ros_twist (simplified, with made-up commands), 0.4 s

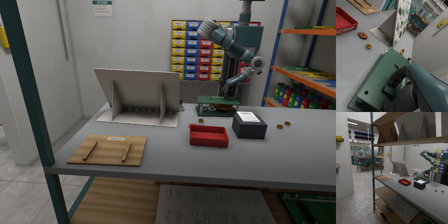R 480 -183 99, 1 -3 -100, -11 -99 3, 36, tips 16 21 124, 24 72 125, 6 72 125, -10 40 66, -22 39 59. Base. Camera 1533 -607 455, -92 6 -39, 5 100 2

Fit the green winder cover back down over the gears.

twist: {linear: {x: -0.003, y: -0.005, z: -0.007}, angular: {x: 0.04, y: -0.01, z: 0.02}}
gripper: {position: 0.029}
thumb: {thumb_x: -0.002, thumb_y: 0.014, thumb_z: -0.002}
index: {index_x: 0.000, index_y: -0.011, index_z: 0.000}
middle: {middle_x: 0.000, middle_y: -0.012, middle_z: 0.000}
ring: {ring_x: 0.000, ring_y: 0.000, ring_z: 0.000}
little: {little_x: 0.000, little_y: 0.000, little_z: 0.000}
cmd_vel: {linear: {x: 0.000, y: 0.000}, angular: {z: 0.000}}
